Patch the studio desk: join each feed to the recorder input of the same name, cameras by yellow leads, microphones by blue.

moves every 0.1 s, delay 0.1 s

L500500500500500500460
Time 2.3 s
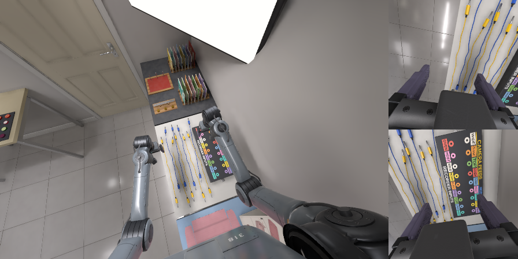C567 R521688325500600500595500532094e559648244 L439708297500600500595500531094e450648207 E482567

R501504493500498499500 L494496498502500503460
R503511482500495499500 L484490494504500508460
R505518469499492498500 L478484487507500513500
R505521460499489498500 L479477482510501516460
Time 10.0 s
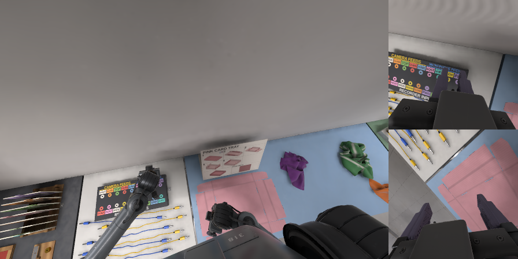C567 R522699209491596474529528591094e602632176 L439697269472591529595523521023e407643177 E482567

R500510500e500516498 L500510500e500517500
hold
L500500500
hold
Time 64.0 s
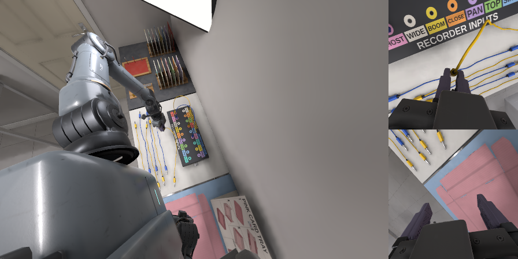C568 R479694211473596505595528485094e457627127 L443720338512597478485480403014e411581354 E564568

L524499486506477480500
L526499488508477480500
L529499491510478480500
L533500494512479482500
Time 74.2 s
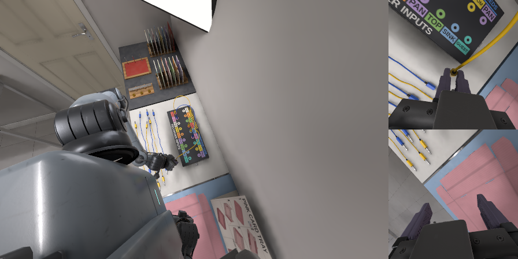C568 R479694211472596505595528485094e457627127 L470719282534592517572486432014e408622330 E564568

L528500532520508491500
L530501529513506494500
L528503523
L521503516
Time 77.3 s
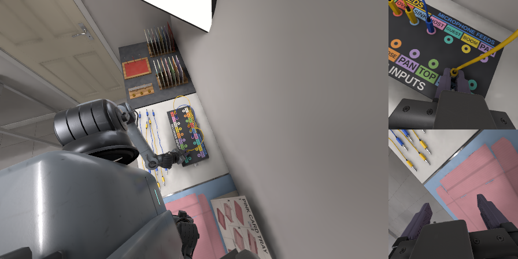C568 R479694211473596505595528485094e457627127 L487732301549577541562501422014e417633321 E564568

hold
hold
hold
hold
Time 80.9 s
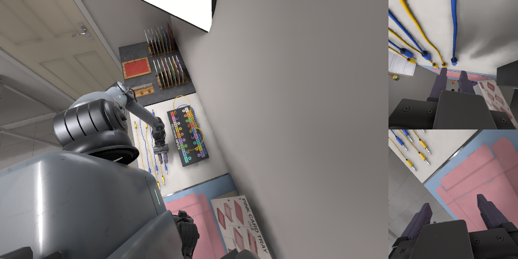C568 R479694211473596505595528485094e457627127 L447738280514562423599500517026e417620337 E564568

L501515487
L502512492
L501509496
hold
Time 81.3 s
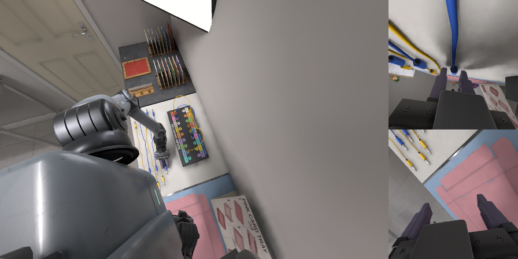C568 R479694211473596505595528485094e457627127 L448745274513562423599500517026e420627331 E564568

hold
L500501500501500500473
hold
L499501500500500500500
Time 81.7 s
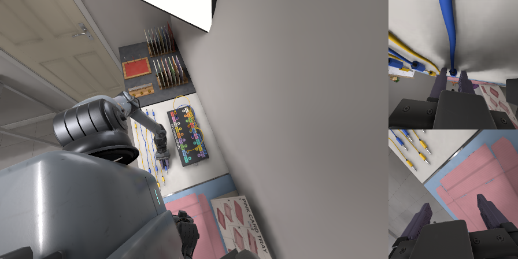C568 R479694211473596505595528485094e457627127 L448745274513562423599500517026e420627331 E564568

hold
L500501500
hold
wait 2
L500486501502502499500
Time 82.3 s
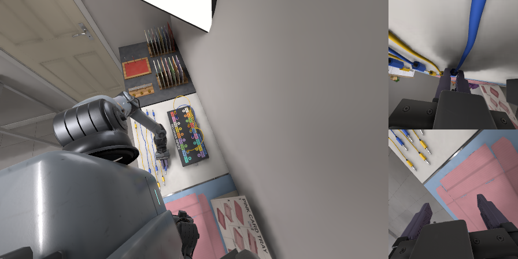C568 R479694211473596505595528485094e457627127 L448745274513562422599500517015e420627331 E564568

L500472503504504499500
L499468508509511497500
L500472510514518494500
L502476512516521491500
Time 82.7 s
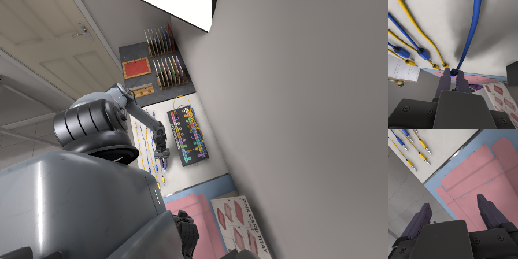C568 R478694211472596505595528485094e457627127 L448736275508567427600497508015e415619337 E564568

L502479516517522490500
L503483519516522489500
L504486520516523488500
L506489522516523486500
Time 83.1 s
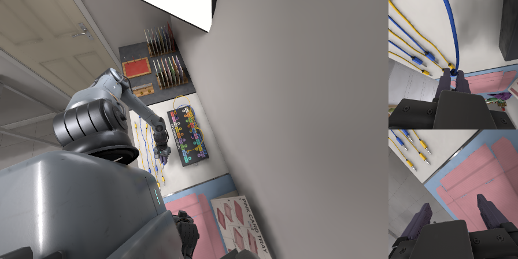C568 R479694211473596505595528485094e457627127 L449727282498584445595485473015e414607345 E564568

L506490523515522486500
L507492524514522486500
L508493524513522485500
L510494524513523484500
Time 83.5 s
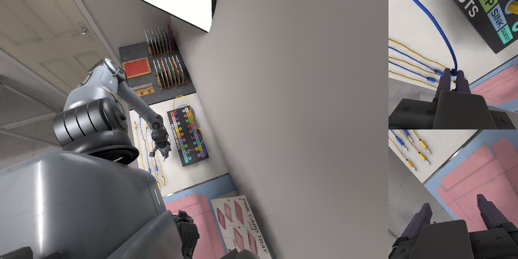C568 R479694211473596505595528485094e457627127 L451722292502594467575477438015e413599348 E564568

L511495524513523484500
L513496523513522484500
L513497522512522483500
L515498522511523483500
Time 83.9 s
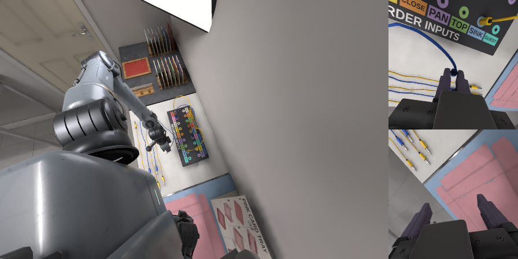C568 R479694211473596505595528485094e457627127 L456720303516597483544478413015e410593350 E564568

L517498521511523482500
L519499518510523481500
L520500516509522481500
L524500513507522481500
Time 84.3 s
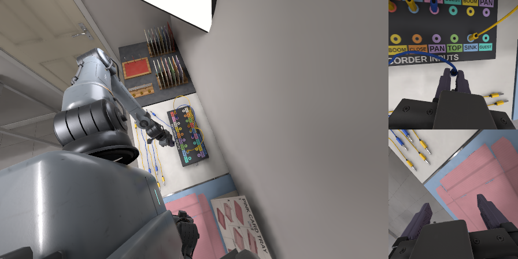C568 R479694211473596505595528485094e457627127 L463719312537592490506487401015e409591350 E564568

L529500509506522482500e506509500
L540500500504518485500
L550500491502512490500
L552502485
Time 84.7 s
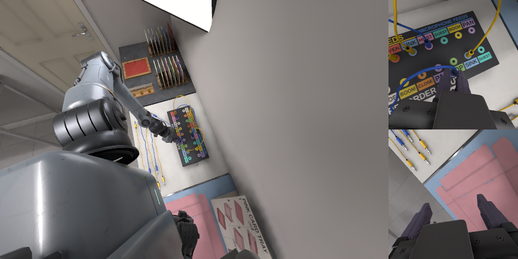C568 R479694211473596505595528485094e457627127 L477719316556581483473499404015e411595350 E564568

L549502484500501499500
L540501486
L529501489
L518501494500500500500
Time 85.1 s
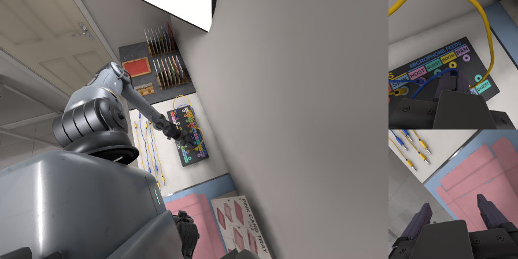C568 R479694211473596505595528485094e457627127 L498720310559579481468501405015e417605348 E564568

L510500497
L503500499
hold
hold
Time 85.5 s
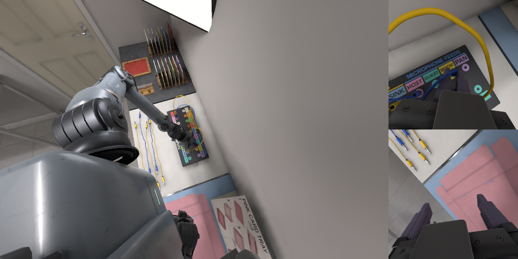C568 R479694211473596505595528485094e457627127 L503720308559579481468501405015e419608347 E564568

L499504500499500500500
L500507500497500501500
L500509499
L500510500
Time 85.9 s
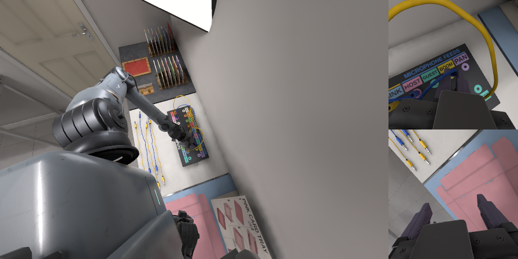C568 R479694211473596505595528485094e457627127 L503722308558579479468498405015e420609347 E564568

L499511499
L500511500
L500511500
L500511500
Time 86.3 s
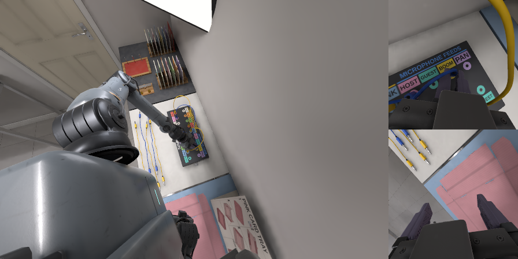C568 R479694211473596505595528485094e457627127 L503727308558579479468498405015e421612345 E564568

L500511500
L500511500
L499513500
L499513499
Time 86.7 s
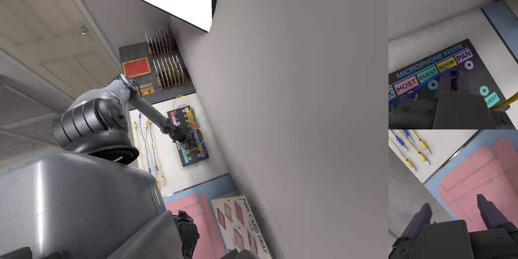C568 R479694211473596505595528485094e457627127 L503730308559578479468498405015e422615343 E564568

L499512499
L499511500
L499511500
hold
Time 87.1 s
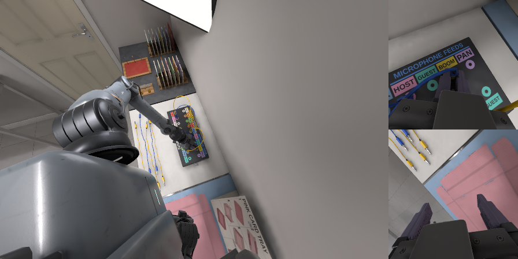C568 R479694211473596505595528485094e457627127 L503732308560577478468498405015e422616342 E564568

hold
L499504500501500502500
L499501500500500500510
L499500500500500500509
hold
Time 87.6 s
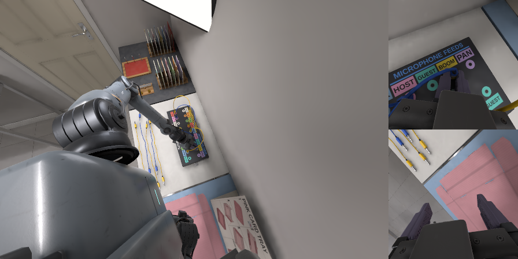C568 R479694211473596505595528485094e457627127 L503732308560577478468498405014e422616342 E564568

hold
hold
L501499500
L500497501
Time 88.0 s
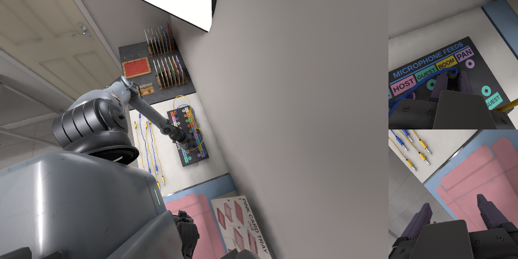C568 R479694211473596505595528485094e457627127 L503732308560577478468498405023e422616342 E564568

L492488503
L482476506e489474513
L472467511501500502500
L465462515504501505500
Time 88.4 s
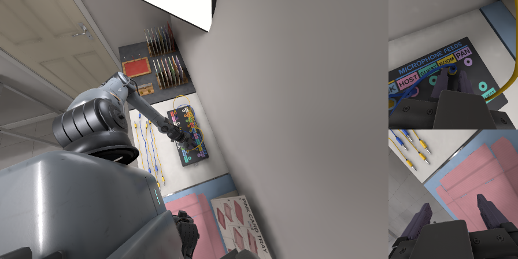C568 R479694211473596505595528485094e457626127 L499726309560577478468498405023e419611345 E564568

L458465519510501512500
L455471522516501519500
L458479523519500523500
L461485524520499524500
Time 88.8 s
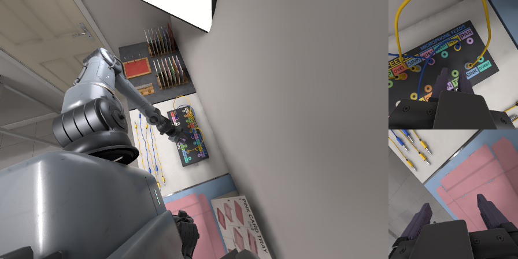C568 R479694211472596505595528485094e457627127 L482712317545589490467506406023e412590352 E564568

L462490525519499525500
L463494527518499525500
L464499528517500525500
L464504530516501525500
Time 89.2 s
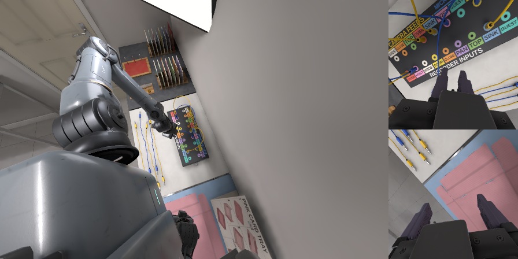C568 R479694211473596505595528485094e457627127 L464707327509598517463519409023e413585354 E564568

L462511535513504527500
L460519539509507528500
L464527536503509526500
L470533530498510523500
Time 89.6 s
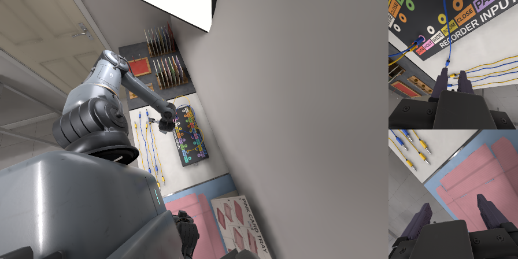C568 R479694211473596505595528485094e458627127 L446712344470589536448516416023e421600351 E564568

L479532521497509517500
L487527513498506510500e514519494
L494517506499503505500
hold
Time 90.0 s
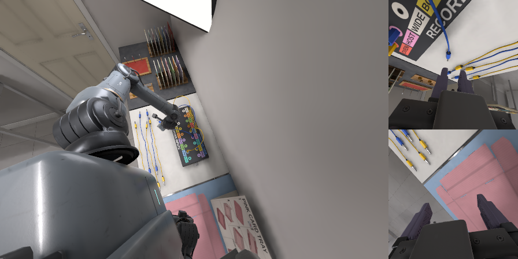C568 R479694211473596505595528485094e458627127 L437724351456582536437501422023e426608349 E564568

hold
hold
L496511508504498504500
L491521516507496509500
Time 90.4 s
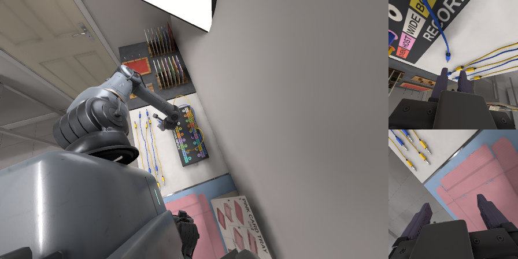C568 R479694211473596505595528485094e457627127 L437725352456582537436500423023e427609349 E564568

L489528519507496508500
L487531521505497506500
L487529519
L491525513
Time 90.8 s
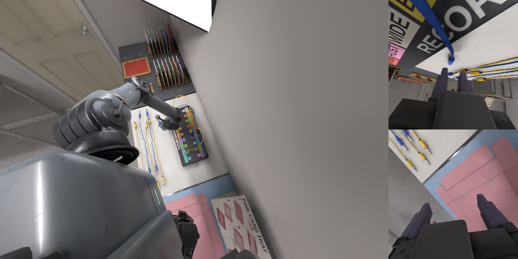C568 R479694211473596505595528485094e457627127 L432737360444572541441500419023e434620343 E564568

L494518508
L496512505
L499506503
hold
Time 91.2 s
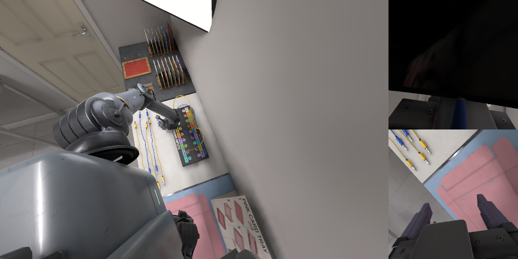C568 R479694211473596505595528485094e457627127 L429745364444572541441500419023e437624339 E564568

L500501499500500500477
hold
hold
hold
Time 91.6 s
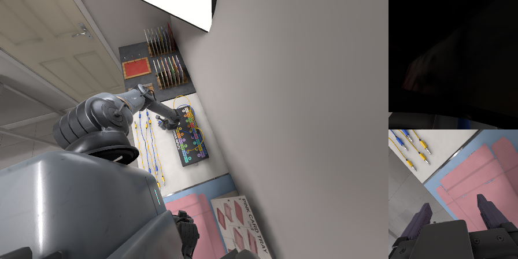C568 R479694211473596505595528485094e457627127 L429746365444572541441500419019e437625339 E564568

hold
hold
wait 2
L500485499500499499500
L500469498500497498500
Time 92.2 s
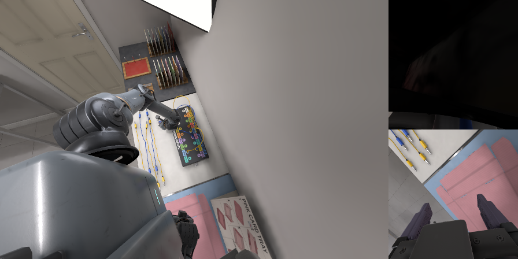C568 R479694211473596505595528485094e457627127 L429745364444572541441500419014e437625339 E564568

L498458497502490494500
L498455490504482490500
L499459485505477487500
L501468482505476484500
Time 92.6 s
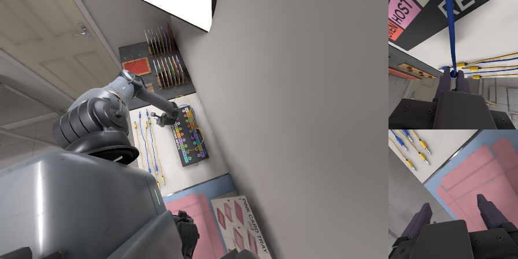C568 R479694211472596505595528485094e457627127 L429727361446577534458510410014e427612347 E564568

L502476479505476481500
L504483477504478479500
L507490478502482476500
L510495479501486473500
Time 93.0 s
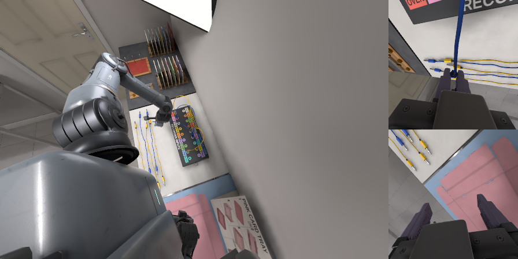C568 R479694211472596505595528485094e457627127 L431718352461589524495524403014e416597351 E564568

L512498481500490471500
L515500484499493470500
L517501488499496470500
L518501491499498470500
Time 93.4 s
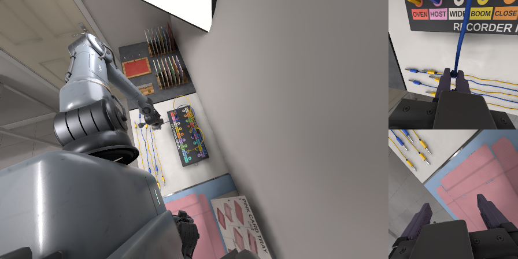C568 R479694211472596505595528485094e457627127 L436717344497598521518521404014e409581353 E564568

L521502493500498469500
L524503495500498469500
L528503497501498469500
L533503500501498469500
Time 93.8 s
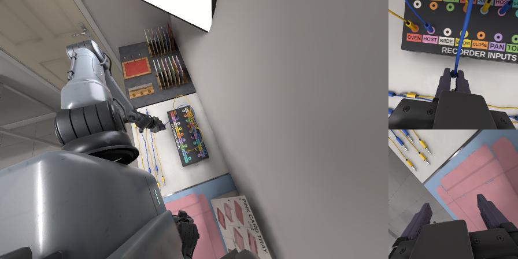C568 R479694211473596505595528485094e457627127 L446718342540589521528510405014e406584351 E564568

L538502503501498474500e499536486
L542501507501498481500
L541502511501499489500
L532503510
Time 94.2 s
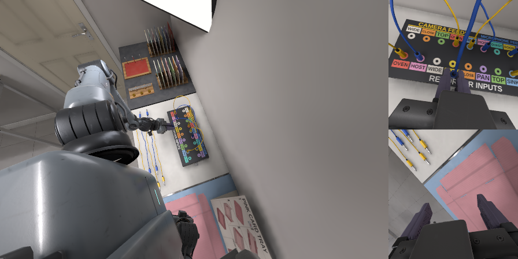C568 R479694211473596505595528485094e458627127 L463720344567571524533500406014e405598345 E564568

L520502507
L511501504500500500500
L504501501
hold
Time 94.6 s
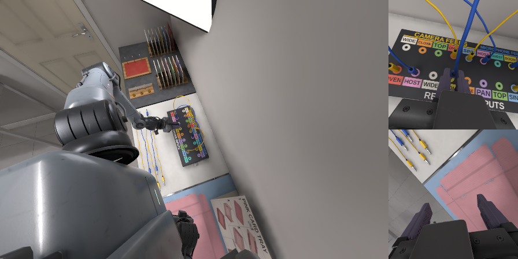C568 R479694211473596505595528485094e458627127 L471720347568569524533500406014e407601345 E564568

hold
L500500500
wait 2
L501502500498500504500
L502505501496500509500
